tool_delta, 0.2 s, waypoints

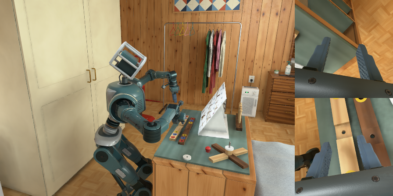R 205 624 1387, 28 69 67, 92 0 -39, 43. L 215 585 1728, 14 99 4, -12 -2 99, 44. Base. Camera 1544, 0 31 95, 100 1 0

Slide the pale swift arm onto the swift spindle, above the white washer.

R500498502500500500500 L500500500 B500500500
